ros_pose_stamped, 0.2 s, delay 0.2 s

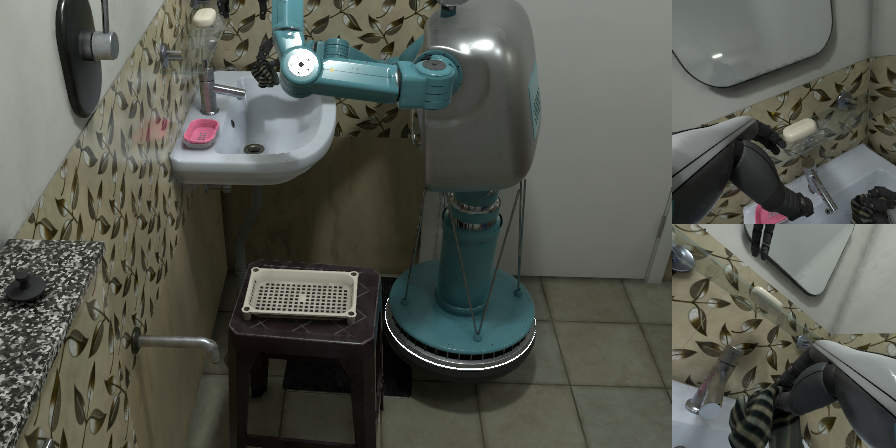R 648 -35 945, 74 19 -65, 67 -17 72, 0, tips 12 37 125, 22 48 125, 3 50 127. L 630 93 1140, 21 -37 -91, -96 -26 -12, 77, tips 15 -1 125, 21 -93 125, 4 -92 125. Base. Camera -178 1879 1849, 24 -78 -58, -95 -30 1
right_pose: {position: {x: 0.6477, y: -0.0353, z: 0.9452}, orientation: {x: 0.669, y: 0.613, z: 0.370, w: 0.200}}
right_gripper: {position: 0.0000}
right_thumb: {thumb_x: 0.0119, thumb_y: 0.0368, thumb_z: 0.1251}
right_index: {index_x: 0.0224, index_y: 0.0484, index_z: 0.1251}
right_middle: {middle_x: 0.0028, middle_y: 0.0503, middle_z: 0.1266}
left_pose: {position: {x: 0.6297, y: 0.0934, z: 1.1401}, orientation: {x: 0.769, y: -0.601, z: 0.202, w: 0.081}}
left_gripper: {position: 0.0766}
left_thumb: {thumb_x: 0.0152, thumb_y: -0.0010, thumb_z: 0.1246}
left_index: {index_x: 0.0208, index_y: -0.0928, index_z: 0.1250}
left_middle: {middle_x: 0.0039, middle_y: -0.0925, middle_z: 0.1252}
base: {forward: 0.0000, left: 0.0000, turn_left: 0.000}

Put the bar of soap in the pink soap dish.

right_pose: {position: {x: 0.6481, y: -0.0353, z: 0.9453}, orientation: {x: 0.669, y: 0.613, z: 0.370, w: 0.200}}
right_gripper: {position: 0.0003}
right_thumb: {thumb_x: 0.0162, thumb_y: 0.0568, thumb_z: 0.1182}
right_index: {index_x: 0.0197, index_y: 0.0368, index_z: 0.1202}
right_middle: {middle_x: 0.0042, middle_y: 0.0425, middle_z: 0.1226}
left_pose: {position: {x: 0.7229, y: 0.0828, z: 1.1502}, orientation: {x: 0.757, y: -0.593, z: 0.238, w: 0.134}}
left_thumb: {thumb_x: 0.0153, thumb_y: -0.0008, thumb_z: 0.1239}
left_index: {index_x: 0.0207, index_y: -0.0928, index_z: 0.1250}
left_middle: {middle_x: 0.0039, middle_y: -0.0923, middle_z: 0.1252}
base: {forward: -0.0001, left: 0.0003, turn_left: 0.000}
